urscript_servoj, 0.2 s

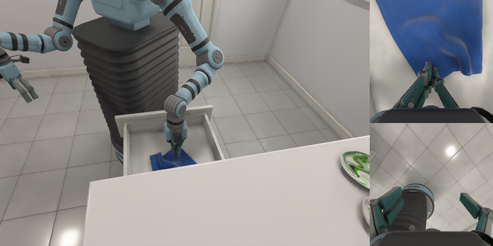R joints 34 0 81 0 -115 0, 454 -213 737, 0 0 -100, 0 -100 0, 120. L joints -17 42 97 34 -73 51, 256 428 605, 10 10 -99, 71 -71 0, 0. Torso joints 250. Camera 631 682 1270, -59 -35 -73, -54 84 4
servoj([0.5907, -0.0003, 1.4189, -0.0008, -2.0093, -0.0001]) # right
rq_move(0) # right
servoj([-0.2943, 0.7291, 1.6917, 0.6006, -1.2784, 0.8941]) # left
rq_move(255) # left
set_torso([0.250])

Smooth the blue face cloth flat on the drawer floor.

servoj([0.5924, -0.0020, 1.4164, -0.0030, -2.0092, 0.0000]) # right
servoj([-0.2919, 0.7218, 1.6813, 0.5955, -1.2724, 0.8882]) # left
